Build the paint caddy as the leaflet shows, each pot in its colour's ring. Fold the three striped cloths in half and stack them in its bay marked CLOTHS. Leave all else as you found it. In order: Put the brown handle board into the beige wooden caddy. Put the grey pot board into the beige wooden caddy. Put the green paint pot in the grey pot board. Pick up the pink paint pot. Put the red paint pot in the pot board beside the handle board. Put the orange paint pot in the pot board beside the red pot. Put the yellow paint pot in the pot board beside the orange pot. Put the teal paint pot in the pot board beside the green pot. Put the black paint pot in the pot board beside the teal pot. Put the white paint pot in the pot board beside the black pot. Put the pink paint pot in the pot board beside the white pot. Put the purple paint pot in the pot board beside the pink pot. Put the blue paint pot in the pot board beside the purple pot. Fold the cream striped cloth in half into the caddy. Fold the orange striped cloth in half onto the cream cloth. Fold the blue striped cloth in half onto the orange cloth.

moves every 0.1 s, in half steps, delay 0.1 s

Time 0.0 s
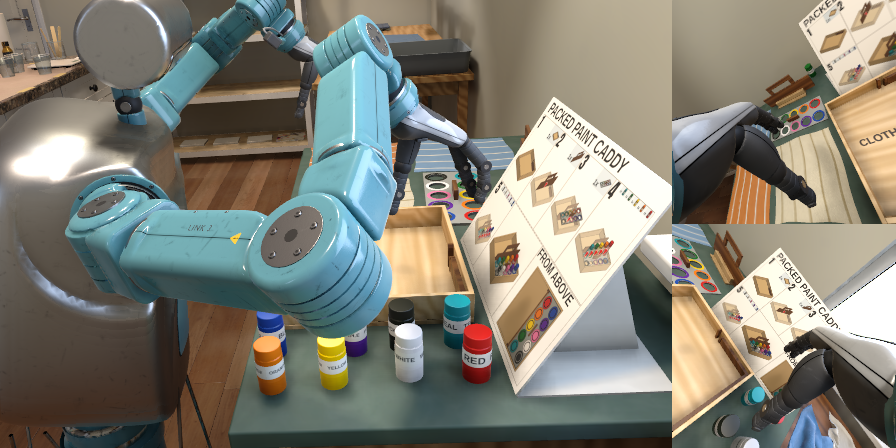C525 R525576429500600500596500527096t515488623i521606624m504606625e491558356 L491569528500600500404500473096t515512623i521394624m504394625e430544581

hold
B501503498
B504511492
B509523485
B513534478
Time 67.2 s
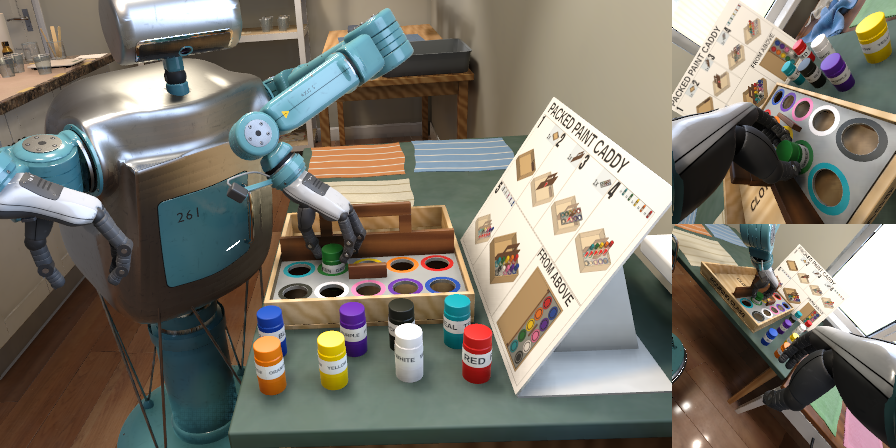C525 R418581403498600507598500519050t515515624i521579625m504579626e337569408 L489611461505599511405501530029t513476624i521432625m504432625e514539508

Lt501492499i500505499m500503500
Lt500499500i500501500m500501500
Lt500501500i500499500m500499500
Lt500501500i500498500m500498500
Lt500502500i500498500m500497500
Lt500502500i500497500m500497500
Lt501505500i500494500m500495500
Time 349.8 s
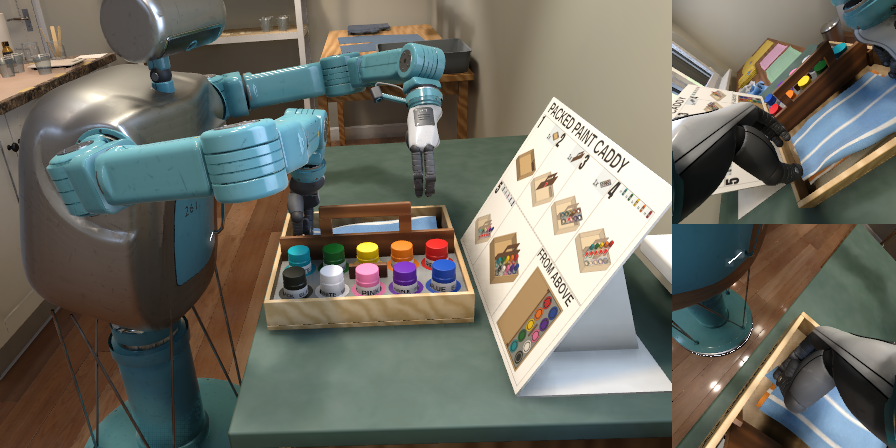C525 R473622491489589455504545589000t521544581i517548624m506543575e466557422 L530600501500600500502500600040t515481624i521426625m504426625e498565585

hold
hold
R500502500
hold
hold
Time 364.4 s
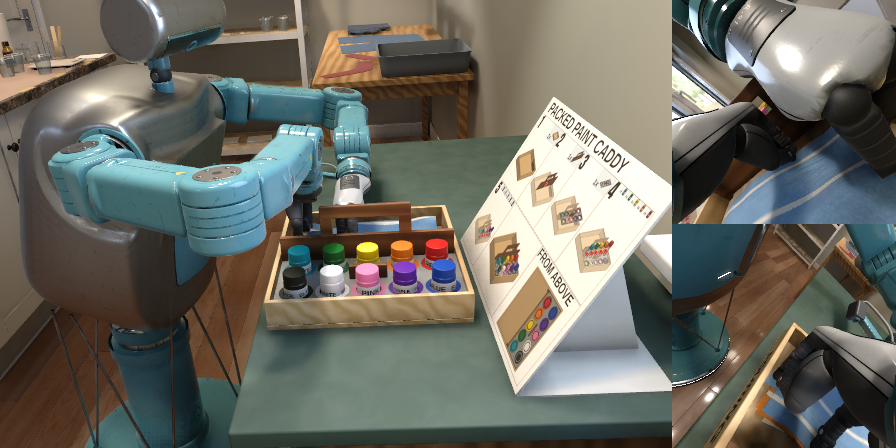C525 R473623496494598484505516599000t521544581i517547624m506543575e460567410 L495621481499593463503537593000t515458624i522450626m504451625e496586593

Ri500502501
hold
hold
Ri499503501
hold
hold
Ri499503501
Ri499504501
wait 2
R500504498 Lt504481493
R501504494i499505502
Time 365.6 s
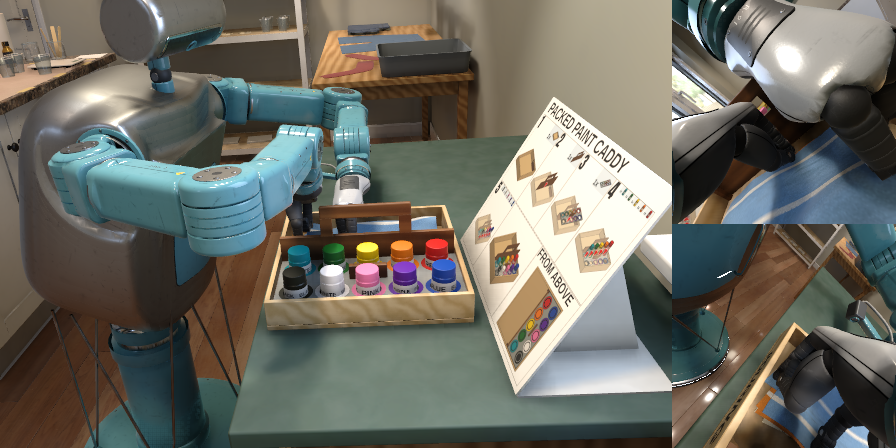C525 R473623496494599484505516599000t521544580i517546624m506543575e460567410 L495622481499593463503537593000t513458624i517451625m505453625e496586593

R501504492
R498506490
R498506488i499504501
R500506488 Lt504481492
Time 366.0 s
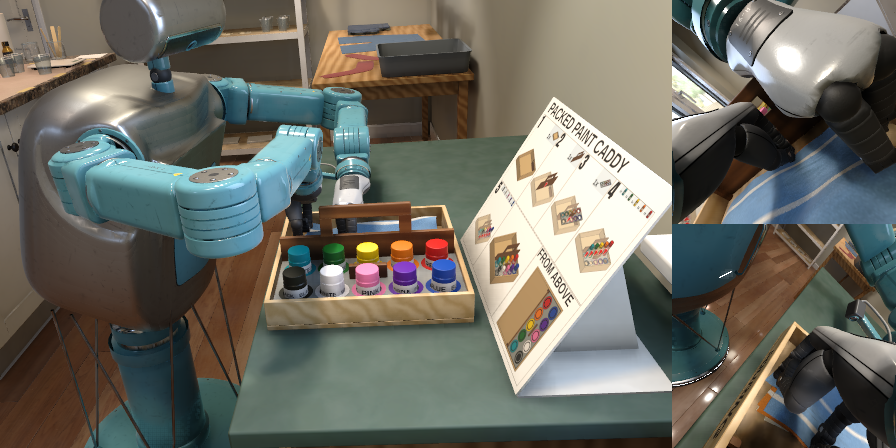C525 R473623495494599484505516599000t521544581i517549625m506543575e459567409 L495621481499593463503537593000t513458624i517451625m505453625e496586593

R500508488
R498508488i500501500
R498508486
R498508486
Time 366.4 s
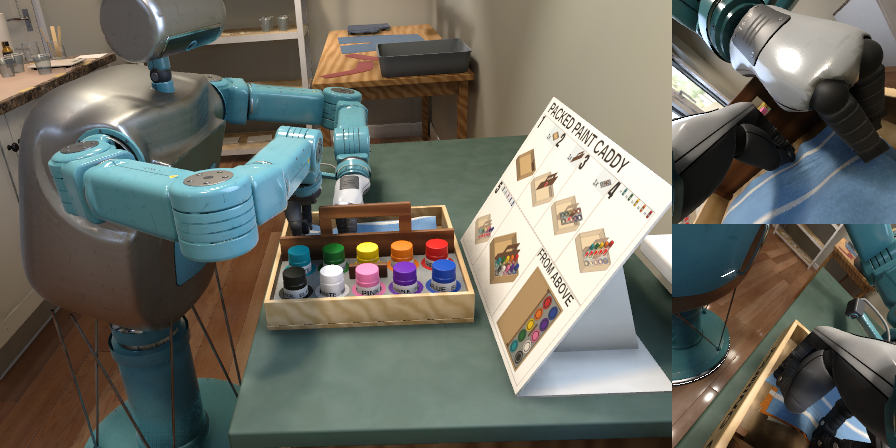C525 R473623493494599484505516599000t521544581i517549625m506543575e458567408 L495622481499593463503537593000t513458624i517451625m505453625e496586593

R498506488i500501501e493494493
R498506488
R498506488i499500500
R500506488498498500500
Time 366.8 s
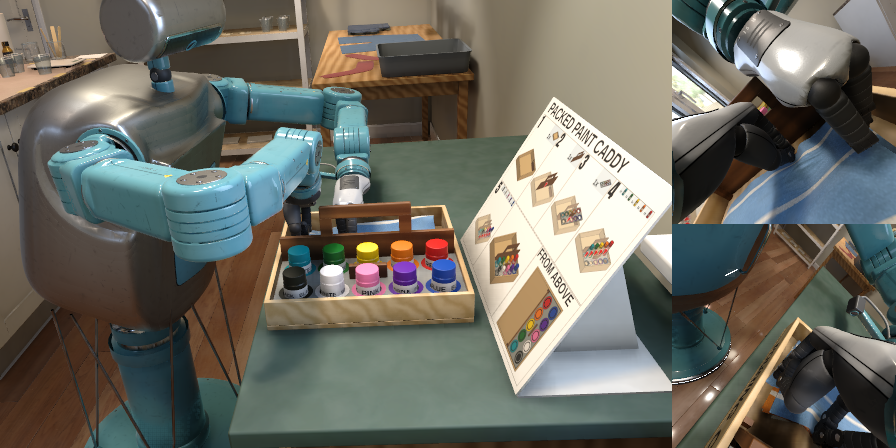C525 R473623491494599484505516599000t521544581i517549625m506543575e457567406 L495621481499593463503537593000t513458624i517451625m505453625e496586593

R500506488
R500504488i500501500
R498504490i500499500
R499504492
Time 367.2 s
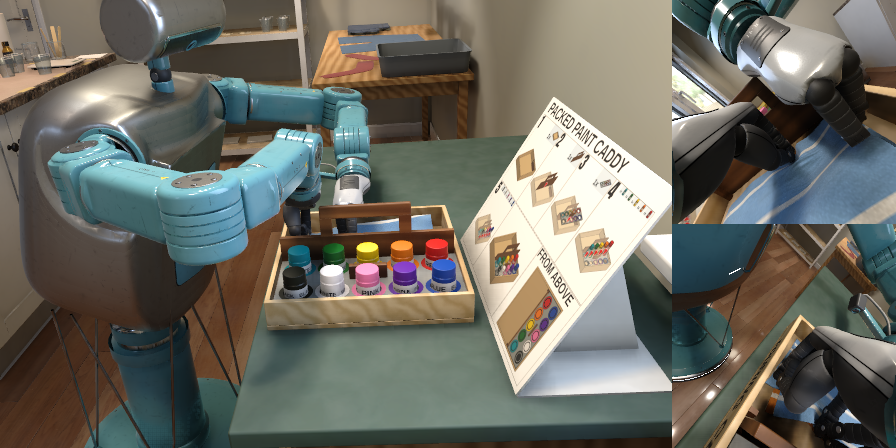C525 R473623489494598484504517599000t521544581i517547624m506543575e455567405 L495622481499593463503537593000t513458624i517451625m505453625e496586593

R499504494
R499504494i500502500
hold
hold
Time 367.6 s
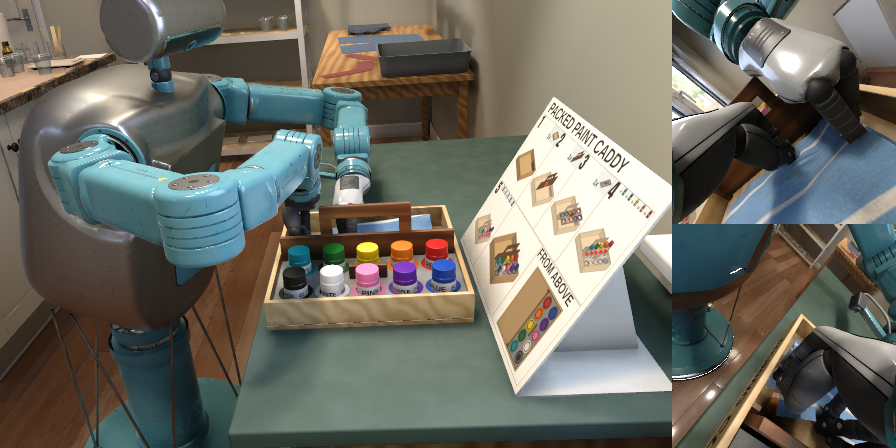C525 R473623488494598484504517599000t521544580i518546624m506543575e455567404 L495621481499593463503537593000t513458624i517451625m505453625e496586593

Ri499503500
hold
Ri499504501
hold
hold
Ri499505501
hold
Ri499505501
Ri499506501
hold
hold
Ri499506502
Ri499507502
hold
hold
Ri499507502
Ri498507502
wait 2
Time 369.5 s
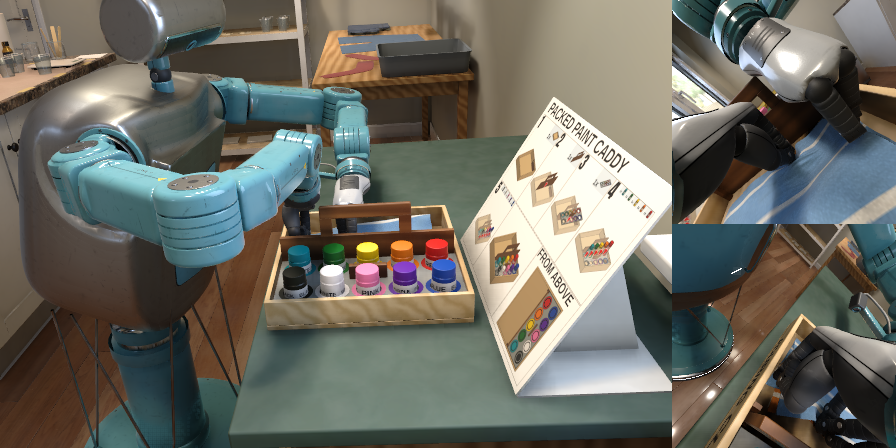C525 R473623488494598483504517598000t521544581i517547624m506543575e455567404 L495621481499593463503537593000t513458624i517451625m505453625e496586593

hold
hold
Ri499507502
hold
hold
hold
hold
hold
hold
hold
Ri498507502
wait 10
Ri499507501
hold
hold
Ri499504502
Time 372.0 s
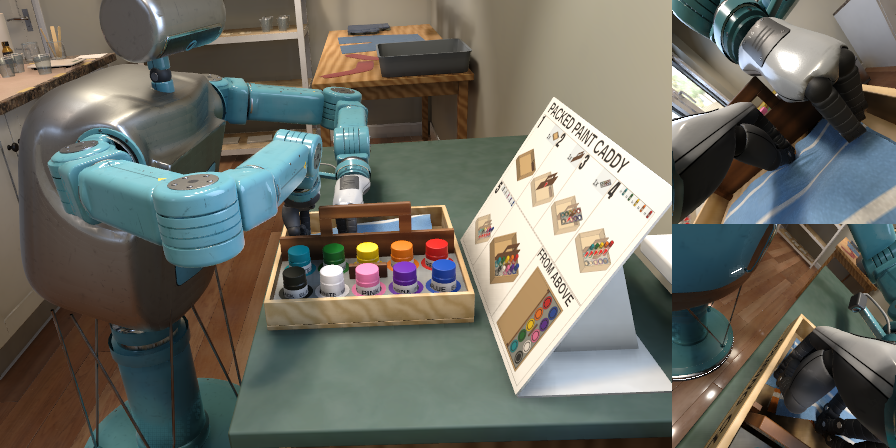C525 R473623488494598483504517598000t521544581i517549624m506543575e455567404 L495621481499593463503537593000t513458624i517451625m505453625e496586593

Ri499502501
Ri500499500
Ri500498499
Ri501496499
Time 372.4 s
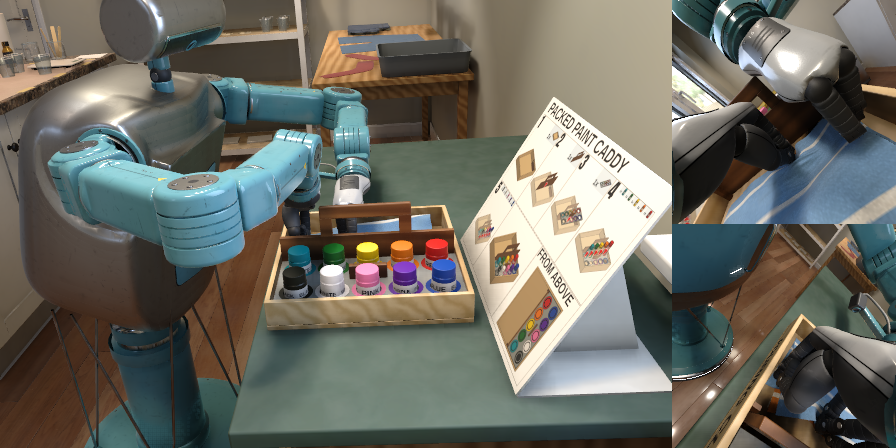C525 R473623488494598483504517598000t521544581i517548624m506543575e455567404 L495621481499593463503537593000t513458624i517451625m505453625e496586593

Ri501495498
Ri501495498
Ri500496498
Ri500499500
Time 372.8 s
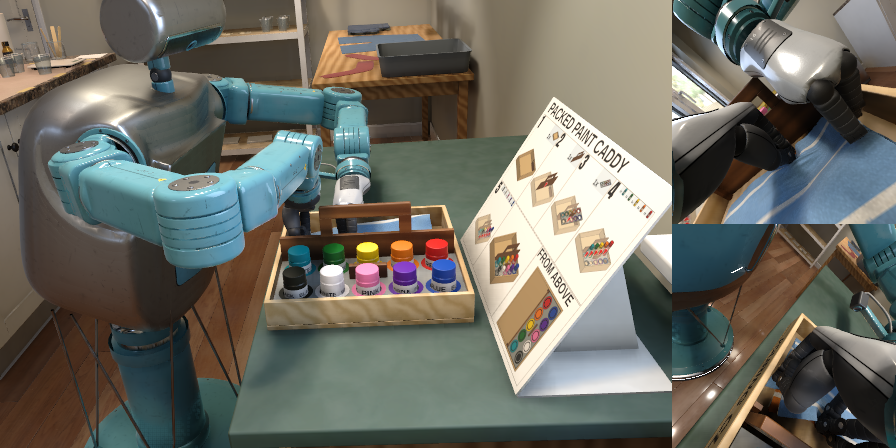C525 R473624488494598483504517598000t521544581i518542622m506543575e455567404 L495622481499593463503537593000t513458624i517451625m505453625e496586593

Ri499503502
R502498500 L502500502t505475488i502519491m500507495
R502492502500502500500i499505502 L502494502t505473487i501520490m500508495
R502484502500504502500i499504502 L503482506e503482504
R502474502502504502500 L501466508
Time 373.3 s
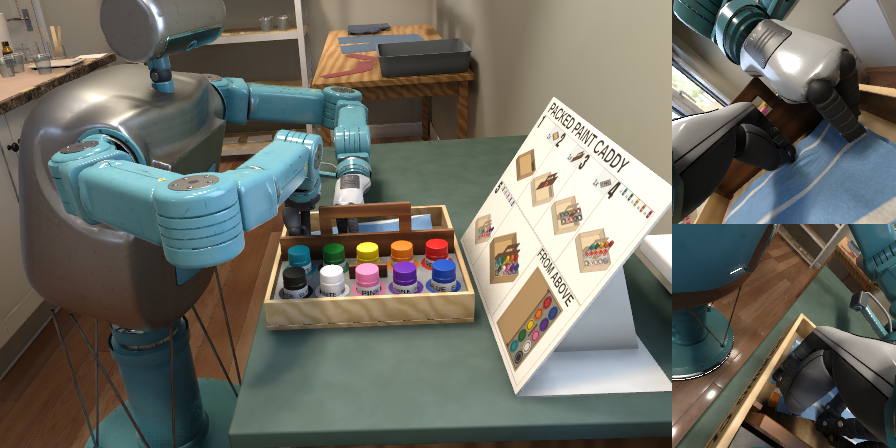C525 R473623488494598483505517598000t521544581i518545624m506543575e455567404 L495621482499593463503537593000t513457623i520451625m503454624e496586593

R502468502502504502500 L508460513504502499500t505478490i497517492m502505497
R505464505504506501500 L519458517508502501500t503489495i498507496m502499499
R508466509507508503500 L530460523512500500500t502502500i499496500m501493501
R508472511509510503500 L537466528514500500500t501512501i500487501m500489501
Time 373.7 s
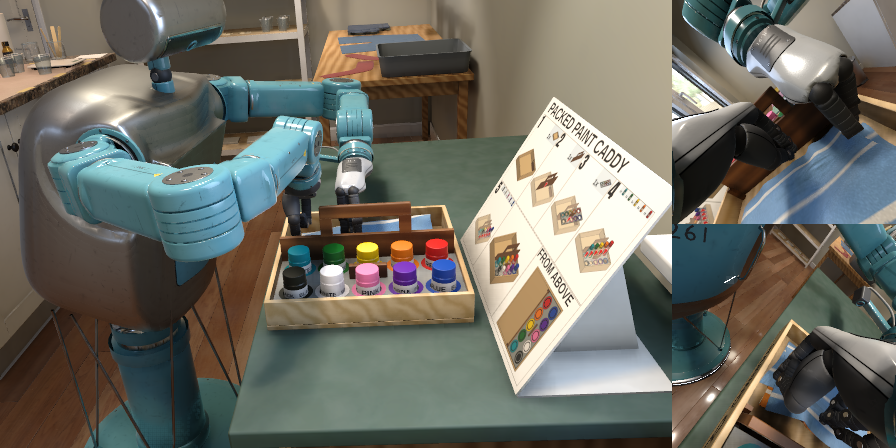C525 R473616488492599486508515599000t521544581i517547624m506543575e454564404 L497613484498594466504534594000t514456623i522451625m504453624e496580595

R508476511509510503500 L541470530516500499500t500507501i501492501m500492501
R508478513511512502500 L544470531516500499500t500511501i500490500m500490501
R510478512511512502500 L544472531516500499500t500504501i500497500m500495501
R508478513511512502500 L544472531516500497500t500508500i499493499m500491500
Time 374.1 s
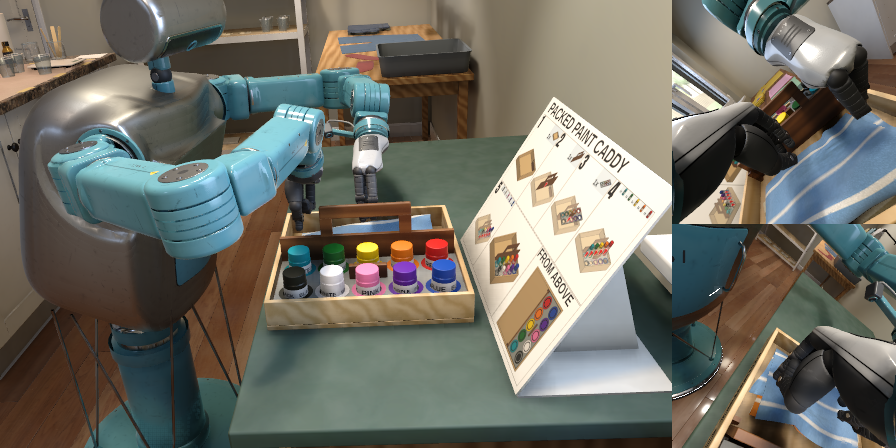C525 R475611491489599492514510598000t521544581i517547624m506543575e454563404 L505607490499597475504525597007t515464624i522441626m504443625e497574596

R508480513511510502500 L541474528516500497500t501503500i499498500m500496500
R506482511509508503500 L535476525514500500500t500508500i499493500m500492500
R506486509507506503500e500492502 L528482520510500500500t500503500i500498500m500498500
R503492508504506501500 L521488515508500499500t500508500i500493500m500493500
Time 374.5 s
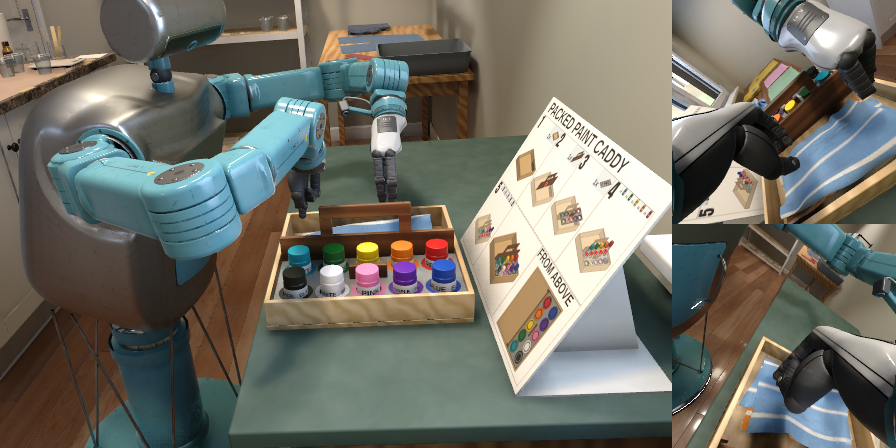C525 R476607494487599500522503597000t521544581i517547624m506543575e453563403 L513601497500599486504514599020t515471624i521436626m504435625e497569595

R503496504 L513492508t500507500i500493500m500493500
R500498500502502500500
hold
hold
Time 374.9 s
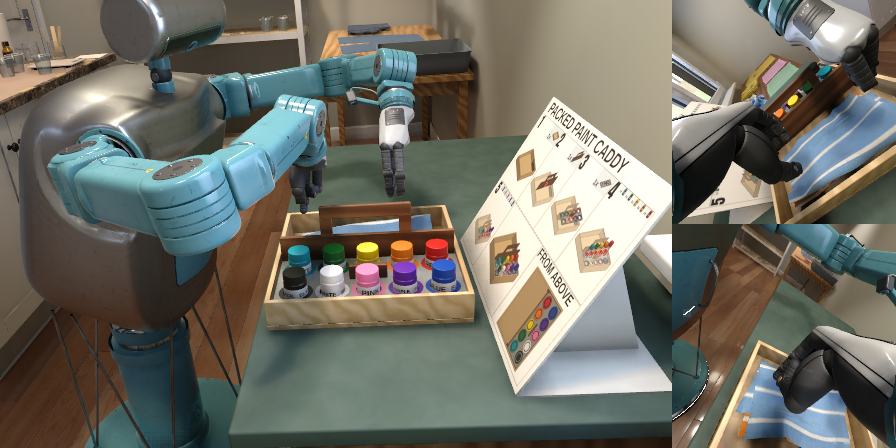C525 R477605495486599503526500597000t521544581i517547624m506543575e453562403 L517599500500600491505509599038t515479624i521427626m504426625e497567594

hold
Rt500501502i499504501
Rt499499516i498518504m499501511
Rt497482537i499537504m499510531
Rt495453541i502549501m498538547
Rt496449527i502542497m499559538
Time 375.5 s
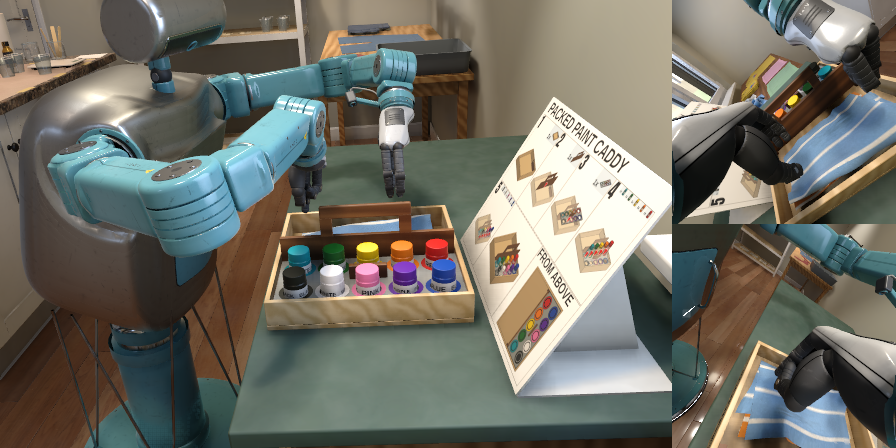C525 R477605495486599504526500597000t520542597i516561628m505544588e453562403 L517599500500600491505509599040t515480624i521426626m504425625e497567594

Rt497461507i502523497m499553519
Rt499481498i503513497
Rm500511499
hold
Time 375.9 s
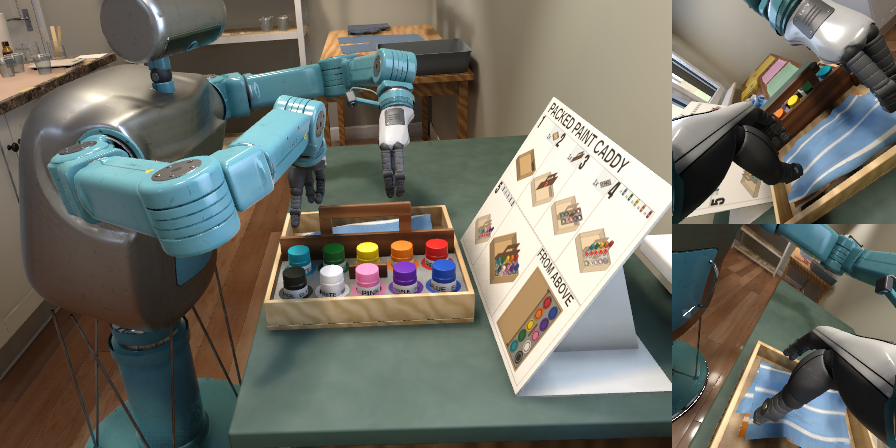C525 R477605495486599504526500597096t516491624i519601626m504603626e453562403 L517599500500600491505509599040t515480624i521426626m504425625e497567594

Ri501503499
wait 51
Rt500501500i501500500m500498500
R500502500t500505501i500497501m500497500
R498504498502502500500m500499500
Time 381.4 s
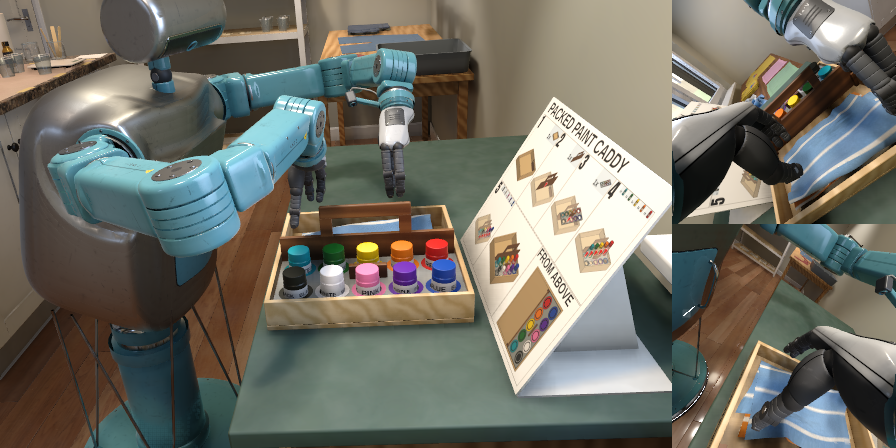C525 R477605495486599504526500597096t515488623i521604625m504606625e453562403 L517599500500600491505509599040t515480624i521426626m504425625e497567594

R498506498504504497500t500510502i500497501m500498500
R497506496504504497500t500505501i500501500m500497500
R497506496504504497500t500506500i500495499m500492500
R498506498504506497500i500492499m500489500
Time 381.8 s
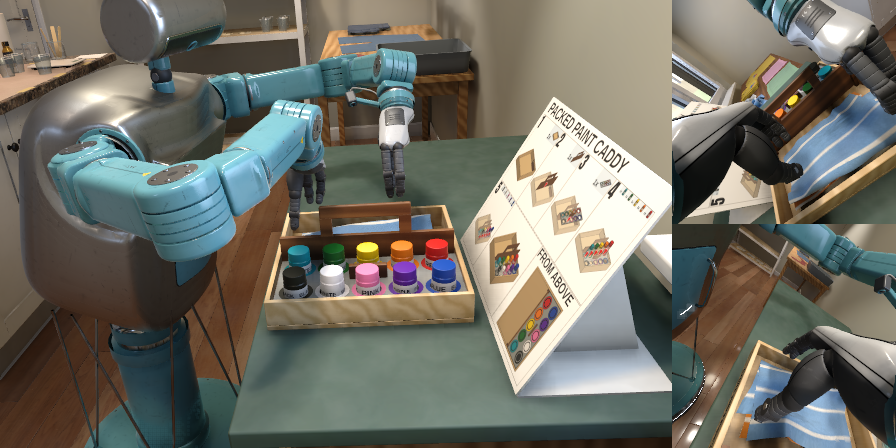C525 R477606495488599506528498596091t516497625i521601626m504603625e451563402 L517599500500600491505509599040t515480624i521426626m504425625e497567594

R495506497504506499500t499505499i500490499m500488500
R497506496506504499500t499505500i500496500m500494500
R497506496506504497500t500506500i500494500m500494500
R497506496504504497500t500507500i500494500m500495500
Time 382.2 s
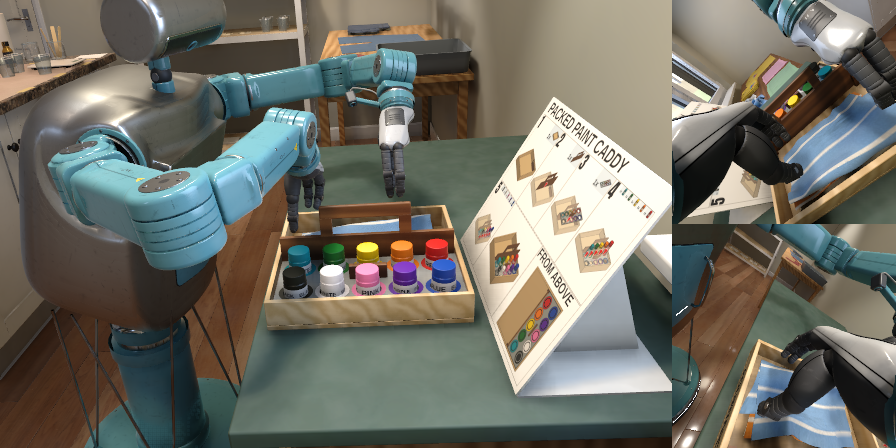C525 R476607494489599509531495595076t515501624i521591625m504591625e449565400 L517599500500600491505509599040t515480624i521426626m504425625e497567594

R496506499504506497500t500508500i500493500m500493500
R496508499504504499500t500510500i500495500m500490500
R497508496504504499500t500507500i500493500m500493500
R497506496504504497500t500510500i500489500m500494500
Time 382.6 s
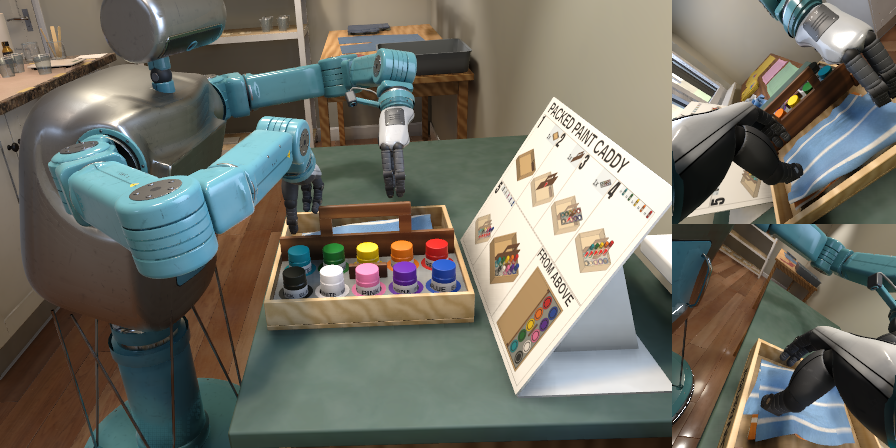C525 R475609494491599513534491593058t515511624i521584625m504583625e447566398 L517599500500600491505509599040t515480624i521426626m504425625e497567594

R498506498504506497500t500505500i500488500m500494500
R498508498t500509500i500490500m500490500
R497510496504504497500t500508500i500495500m500495500
R497512496t500503500i500496500m500495500
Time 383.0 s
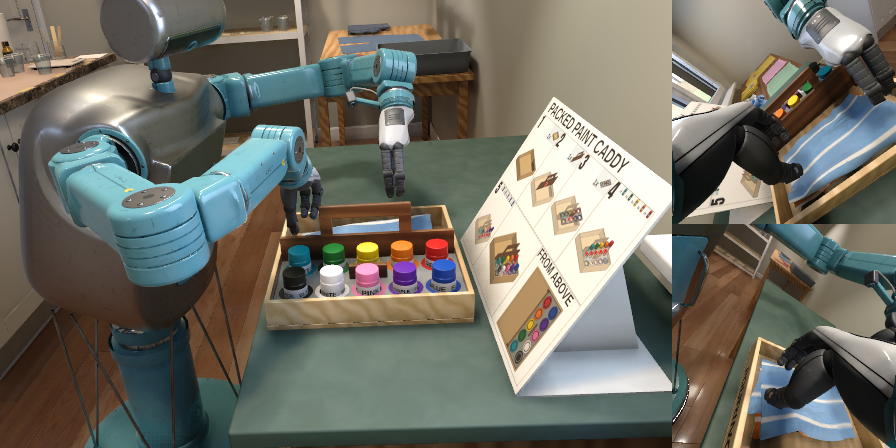C525 R475610494493599516537488592041t515518624i521573625m504576625e445567396 L517599500500600491505509599040t515480624i521426626m504425625e497567594

R497512496502502500500t500503500m500496500
R498514498t500503500i500497500m500498500
R500516498t501512497i500492498m500496499
R500518498t500501500i500499500m500499500
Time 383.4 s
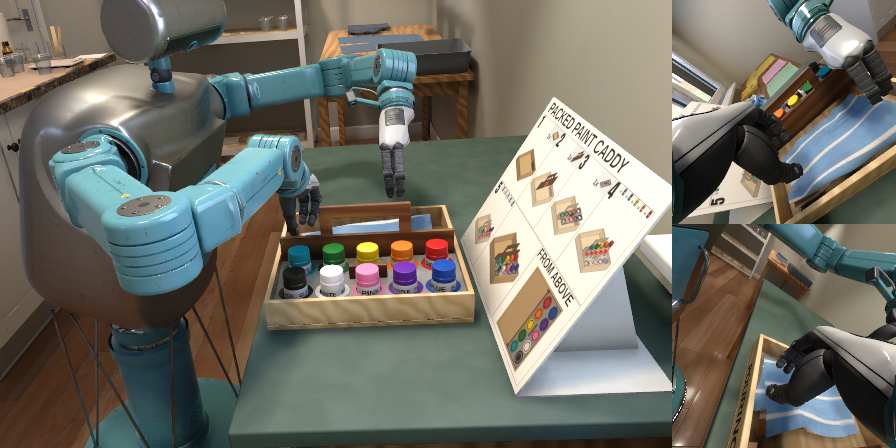C525 R474613493494598517539486591028t515525624i521567625m504569625e443569395 L517599500500600491505509599040t515480624i521426626m504425625e497567594

R500518498i500502500
R498518498
R497518496
R499518496
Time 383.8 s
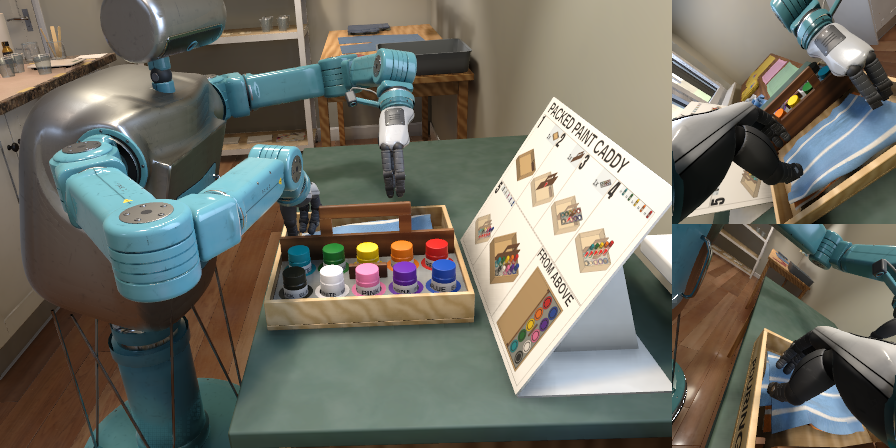C525 R474617493494598517539486591026t515527624i521567625m504567625e443571395 L517599500500600491505509599040t515480624i521426626m504425625e497567594

R500518498
R500512500
R500508500
hold
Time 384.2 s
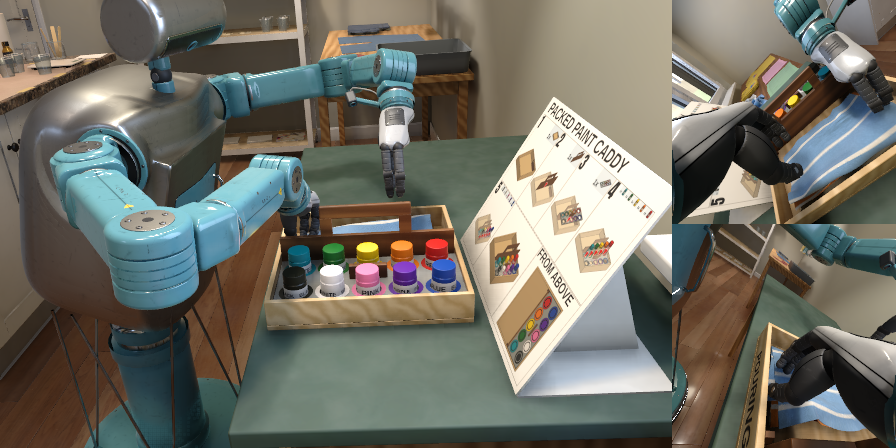C525 R474620492494598517539486591027t515526624i521567625m504567625e442573394 L517599500500600491505509599040t515480624i521426626m504425625e497567594

hold
hold
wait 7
R500502500
R500504500
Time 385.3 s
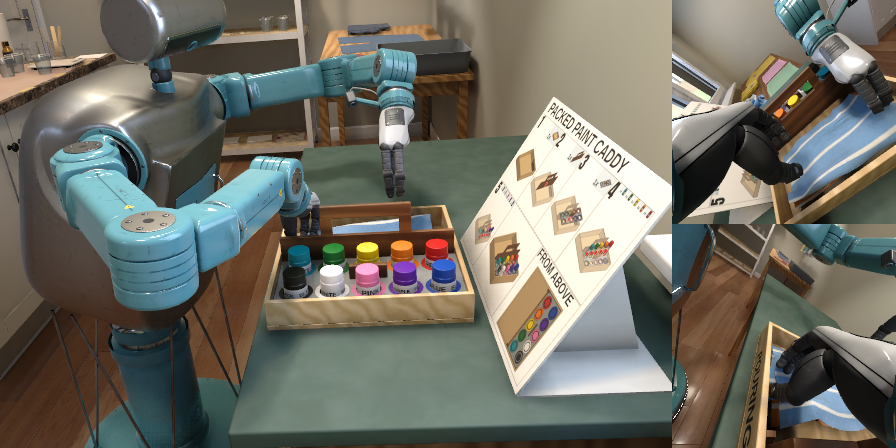C525 R474621492494598517539486591027t515526624i521567625m504567625e442573394 L517599500500600491505509599040t515480624i521426626m504425625e497567594

R500506500
R500506500
R500506500
hold
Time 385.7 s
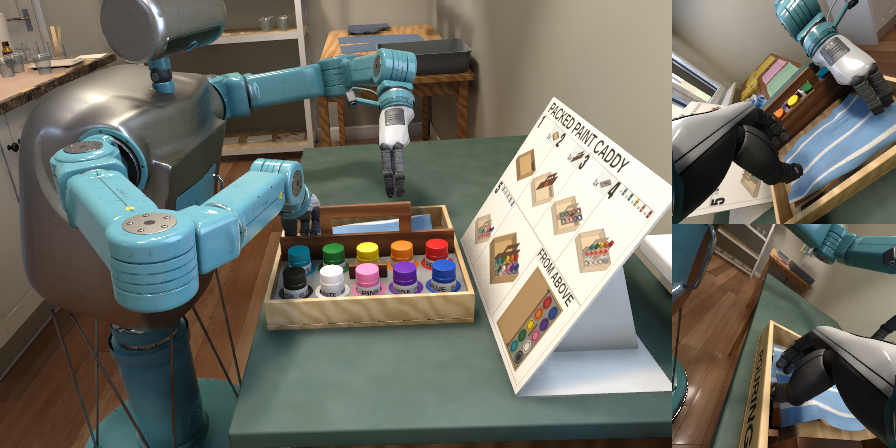C525 R474622492494598517539486591027t515526624i521567625m504568625e442574394 L517599500500600491505509599040t515480624i521426626m504425625e497567594

hold
R500504498
hold
hold
R500504500
R500506500
hold
Ri500500501
Rm499500501
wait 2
Ri501501500
R500504500500500500500t500498500i501503499m500502500
R498504502500494500500m500503500
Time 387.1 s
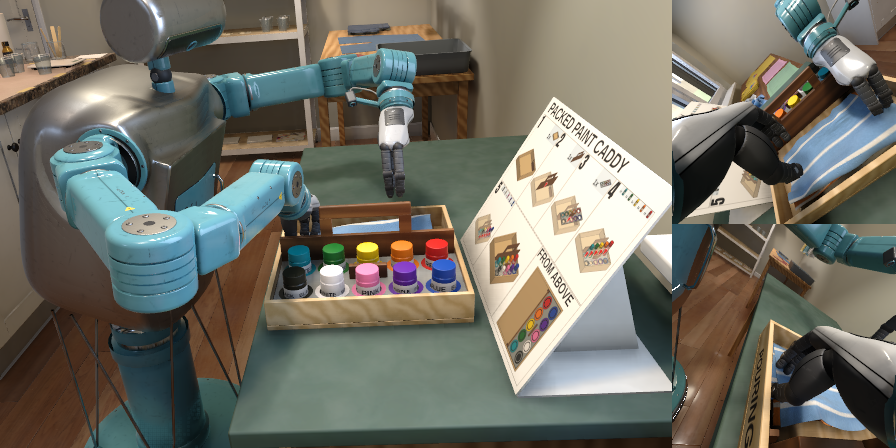C525 R474622492494598518539486591026t515526624i521567626m504567625e442574394 L517599500500600491505509599040t515480624i521426626m504425625e497567594

R499504504498486500500t500497501i500503500
R499504506498484502500t500495501i500504500m500505500
R499504506498484502500t500494501i500504500m500506501
R499504504496484501500t500493500i500506500m500508501
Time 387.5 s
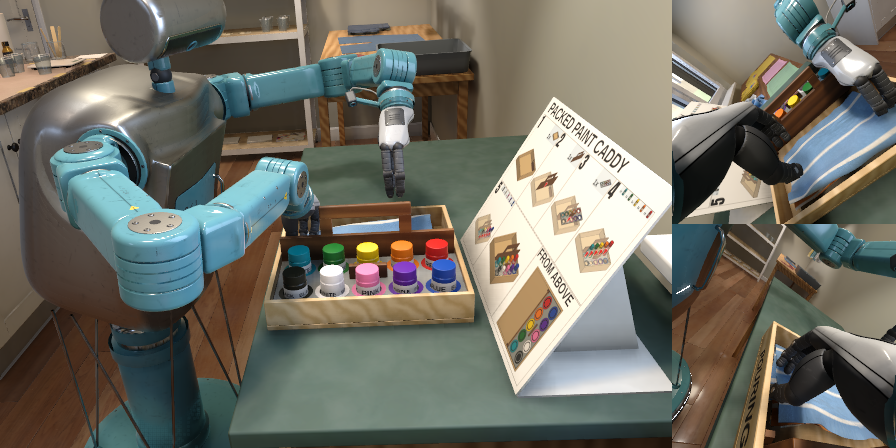C525 R474622493493598516532487594030t515524625i522570625m504569625e444574395 L517599500500600491505509599040t515480624i521426626m504425625e497567594

R499504506496486501500i500502500
R497504507498488502500t500491500i500503500m501509501
R497504507498488502500i500501500
R497504507498488500500t500491500i500503500m501510501
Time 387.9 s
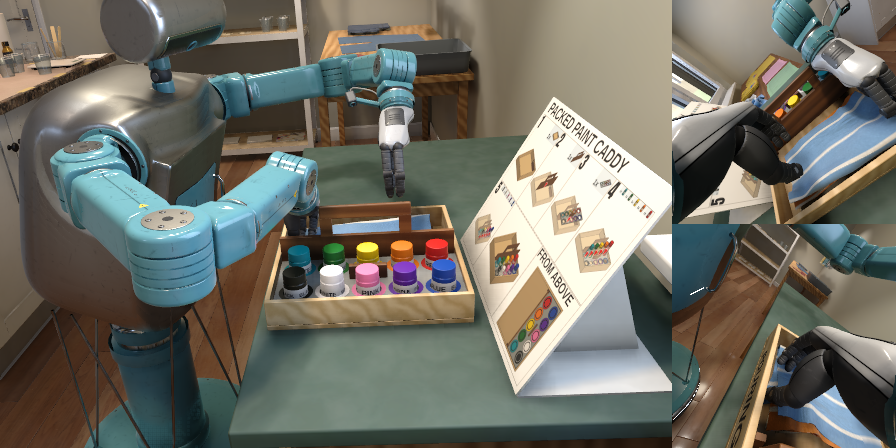C525 R474622494491599514523488597039t515520624i522574625m504573625e447574398 L517599500500600491505509599040t515480624i521426626m504425625e497567594

R499504506498490500500
Rm500507501
hold
Rt500503500i499498500m500501500
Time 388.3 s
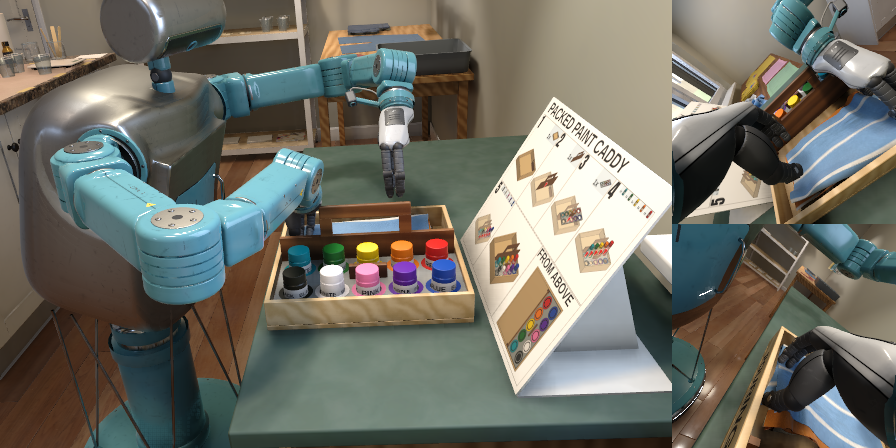C525 R473622495490599512516489598051t515513624i522577625m505580625e449575399 L517599500500600491505509599040t515480624i521426626m504425625e497567594

Rt500511499i499495500m500496500
Rt501519498i499490499m500493499
Rt501520496i500489498m500492499
Rt500512498m500492499
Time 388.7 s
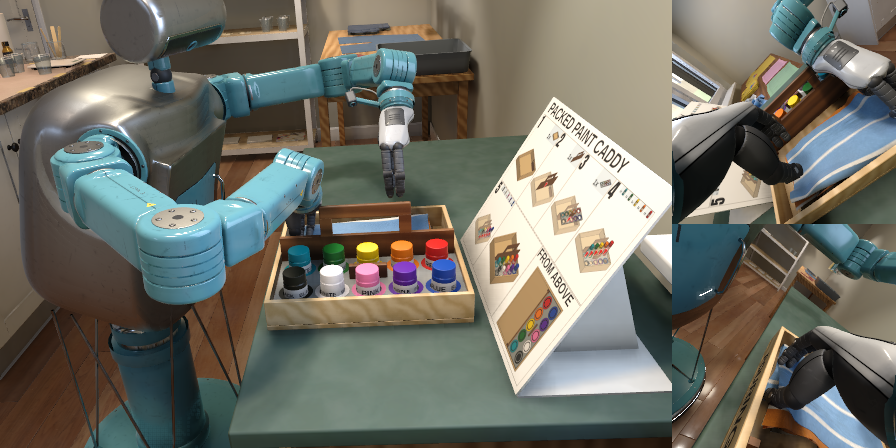C525 R473622495490599512516489598040t516522624i521573625m505580625e449575399 L517599500500600491505509599040t515480624i521426626m504425625e497567594

Rt500503500i500497500
Rt499497502i500500501
Rt499495501i500501501
Rt500496501m499497501
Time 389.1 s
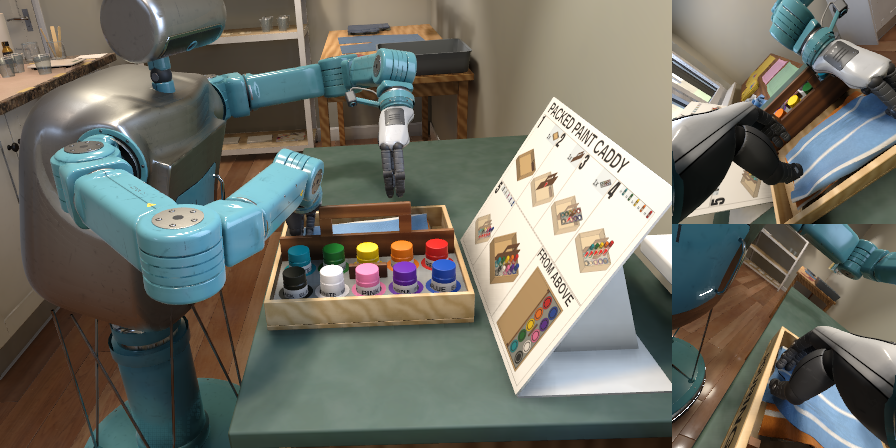C525 R473622495490599512516489598023t516532623i521566624m505573624e449575399 L517599500500600491505509599040t515480624i521426626m504425625e497567594

hold
Rt500498501i500501501
Rt500498501
hold
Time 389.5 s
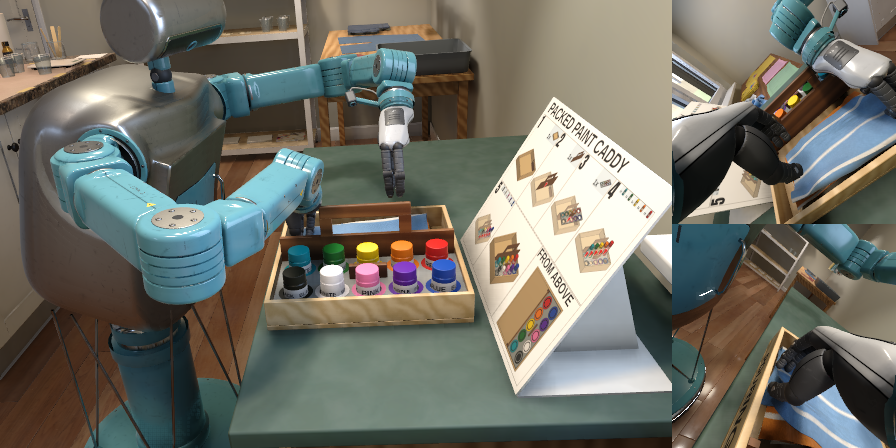C525 R473622495490599513516489598027t516528624i521566625m504572625e449575399 L517599500500600491505509599040t515480624i521426626m504425625e497567594

Rm500498500
R500502498
R500496498
R500488498
R500474500
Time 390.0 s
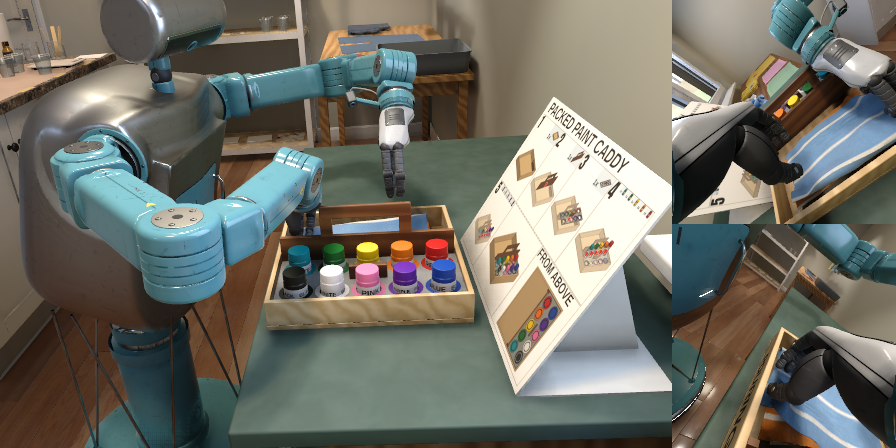C525 R473621495490599512516489598028t515526624i521567625m504571625e449575399 L517599500500600491505509599040t515480624i521426626m504425625e497567594

R502464502
R505454503498498498500t500496500i500504500m500502500e507470505
R507448503t500497500i500503500m500501500e507466507
R511448504497498496500t500491500i500509500m500507500
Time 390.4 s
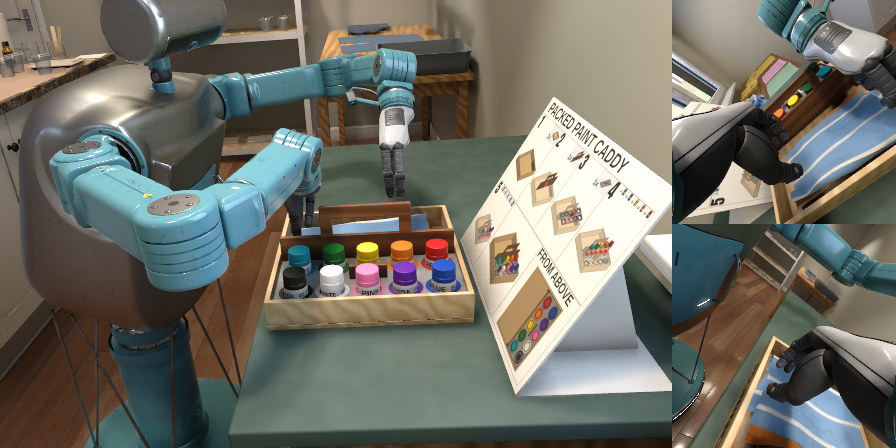C525 R474613495490599511515490598030t515525624i521569625m504571625e450571400 L517599500500600491505509599040t515480624i521426626m504425625e497567594

R513448508497498494500t500497500i500503500m500502500
R514448510497498492500t500493500i500507500m500506500
R512448512499496492500t500498500i500502500m500501500
R511448514499496492500t500492500i500507500m500507500
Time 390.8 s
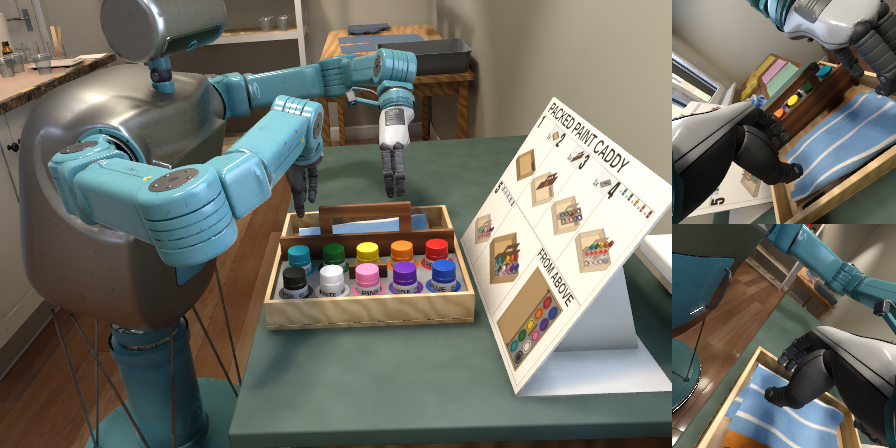C525 R477602497495599509513492599042t515518624i521575625m504576625e452564402 L517599500500600491505509599040t515480624i521426626m504425625e497567594

R511452516499496494500t500498500i500502500m500502500
R509458517499498494500t500493500i500507500m500507500e511470516
R506464513499498494500t500498500i500502500m500502500e509472517
R506474509499498496500t500493500i500507500m500507500e506482511
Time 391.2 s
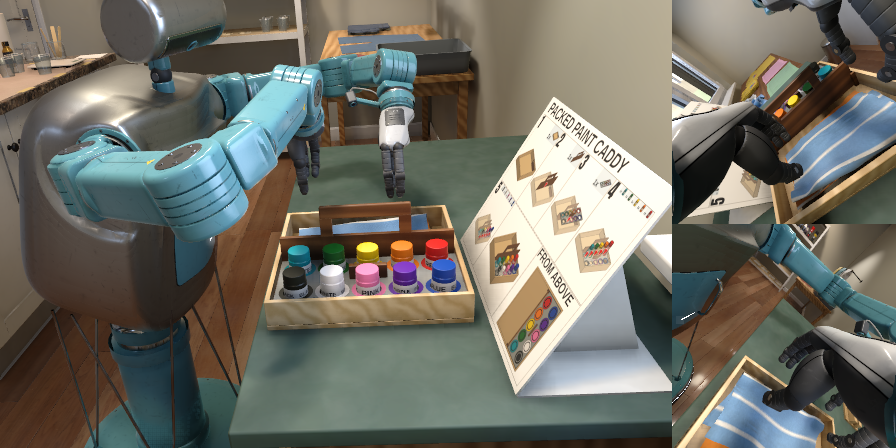C525 R479592500499600508510492599053t515513624i521581626m504581625e455559406 L517599500500600491505509599040t515480624i521426626m504425625e497567594

R503484508t500489500i500511500m500510500
R501492504t500484500i500515500m500515500
Rt500483500i500516500m500517500
Rt500485498i500511499m500515500
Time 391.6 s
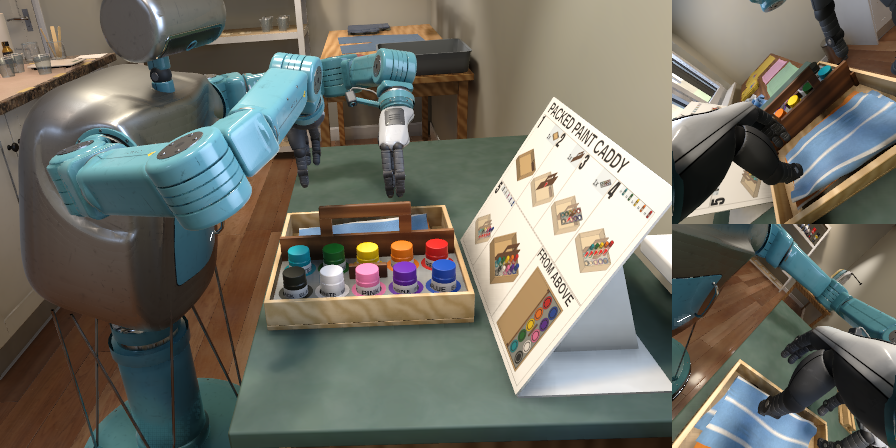C525 R479589502500600508509492599074t515503625i521592626m504591625e456556407 L517599500500600491505509599040t515480624i521426626m504425625e497567594

Ri500508498
hold
hold
hold
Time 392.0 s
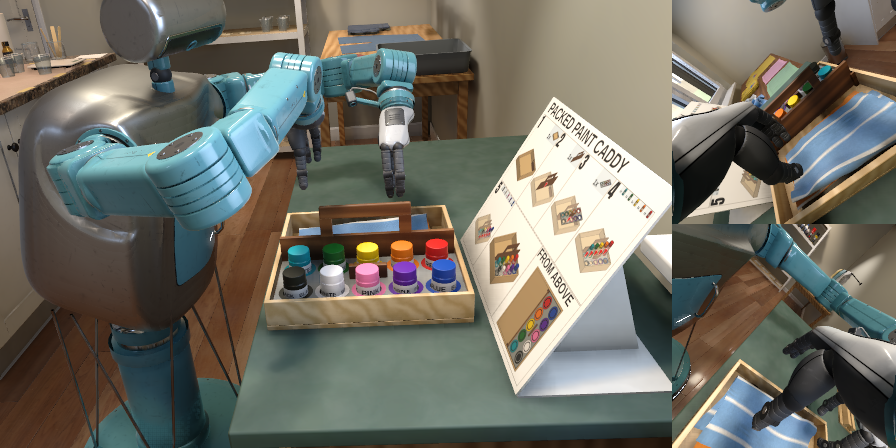C525 R479589501500600508509492599096t515488623i521601626m504606625e456556407 L517599500500600491505509599040t515480624i521426626m504425625e497567594

hold
hold
hold
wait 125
R498494502 L499492504t500501500i500499500
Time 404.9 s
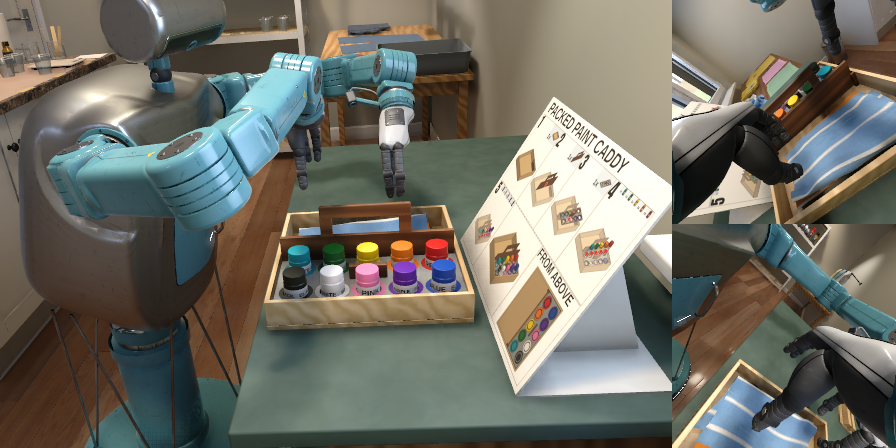C525 R479589501500600508509492599096t515488623i521604625m504606625e456556407 L517599500500600491505509599040t515480624i521426626m504425625e497567594

R496488503 L498482511t500502500i500498500m500498500
R495480505 L497468519t500508500i500492500m500493500e494476515
R493474505500498500500 L496458527502500502500t501502500i500498500m500498500e493474519
R489466508 L496448537t501506500i500494500m500495500e490478526
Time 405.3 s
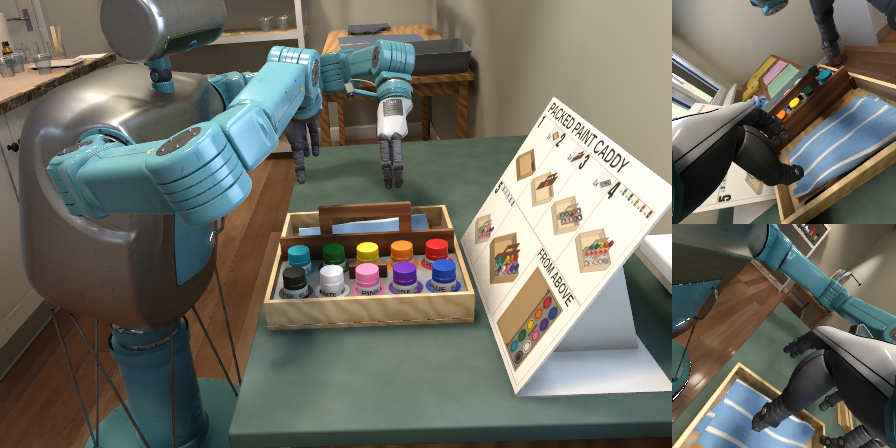C525 R479586502500600508509492599096t515488623i521604625m504606625e456555408 L517594503500600491504509599048t515484624i521421626m504421626e496565596

R488460510 L493444546t500502500i500499500m500499500e487478533
R486456511 L492444552t500507500i500493500m500493500
R486458511 L493446556t500502500i500499500m500498500
R488458510502498500500 L495448556t500506500i500494500m500494500
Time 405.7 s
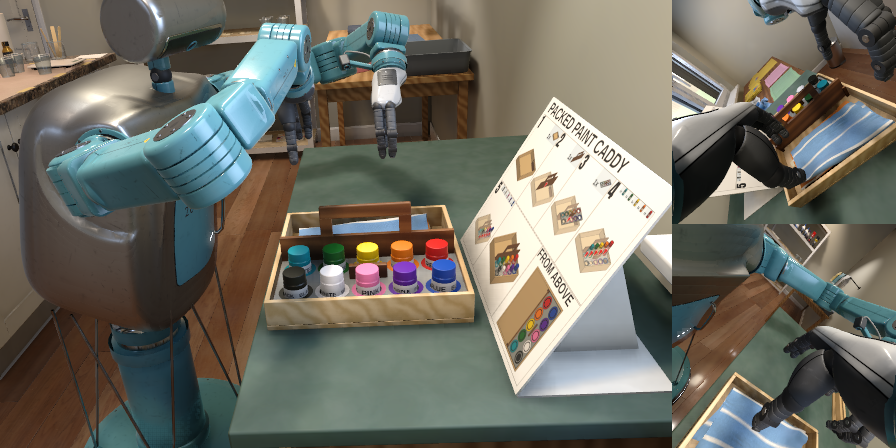C525 R476578504500600508508492599096t515488623i521604625m504606625e456550410 L515584511500600492504508600054t515488624i521418626m504419626e494560602

R488460510 L493448556t500502500i500498500m500498500
R488464510 L492454550t500507500i500493500m500493500
R489468508e495476509 L495460541t500502500i500498500m500498500e492490513
R493476505 L497472529t500507500i500493500m500493500e488486516
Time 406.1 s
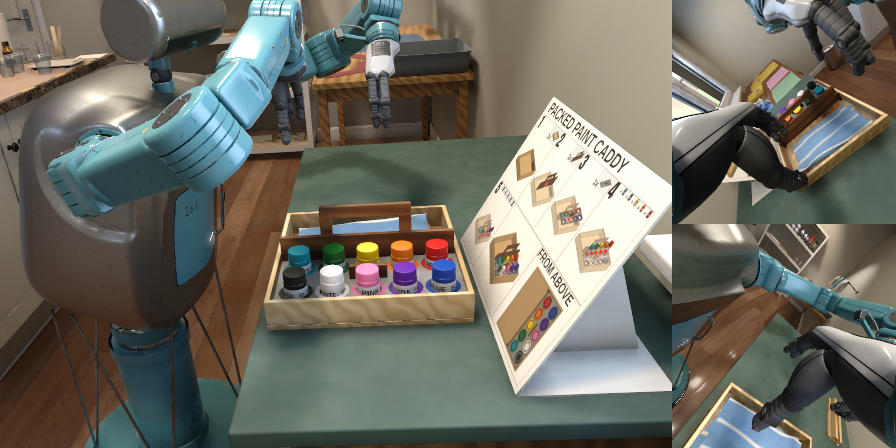C525 R473570506500600509508491599096t515488623i521604625m504606625e456546412 L514573523500600491505509600064t515493624i521413626m504413626e490557609

R496486503 L497482519t500511500i500490500m500490500
R498494500 L500490510t500516499i500488500m500485500
Lt500513498i500491499m501487499
Li500493498
